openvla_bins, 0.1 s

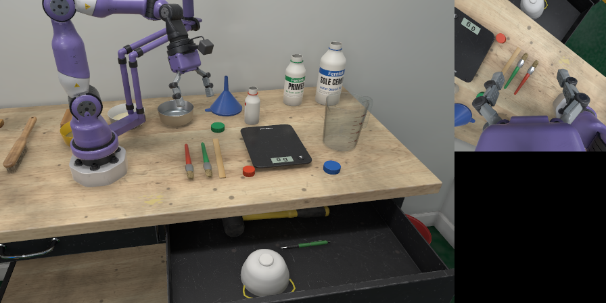R -74 -120 891, 26 94 23, -69 35 -63, 82. Camera 1513, 0 -83 -55

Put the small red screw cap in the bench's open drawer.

131 130 129 131 139 130 255
